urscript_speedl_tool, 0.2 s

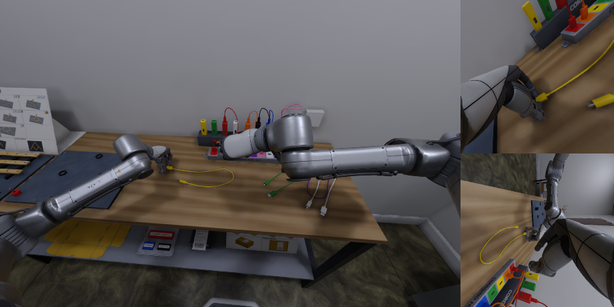R -1 370 413, -20 67 71, -96 0 -27, 14, tips 15 29 134, 16 73 135, 7 47 81, -11 43 72. L -281 551 506, 0 100 0, -19 0 -98, 2, tips 18 -38 122, 19 -65 123, 7 -47 74, -11 -44 67. Base. Head 4 42. Camera 555, 0 67 74, 100 0 0

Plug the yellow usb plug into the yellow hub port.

speedl(in_tool([0.000, 0.000, 0.000, 0.00, 0.00, 0.00]), a=5) # right
rq_move(219) # right
set_thumb([0.000, 0.000, 0.000]) # right
set_index([0.000, 0.000, 0.000]) # right
set_middle([0.000, 0.000, 0.000]) # right
set_ring([0.000, 0.000, 0.000]) # right
speedl(in_tool([0.015, 0.006, -0.098, 0.00, 0.00, 0.00]), a=5) # left
rq_move(255) # left
set_thumb([0.000, 0.000, 0.000]) # left
set_index([0.000, 0.000, 0.000]) # left
set_middle([0.000, 0.000, -0.014]) # left
set_ring([0.000, -0.003, -0.010]) # left
set_base([0.000, 0.000, 0.00])
set_head([0.00, 0.00])
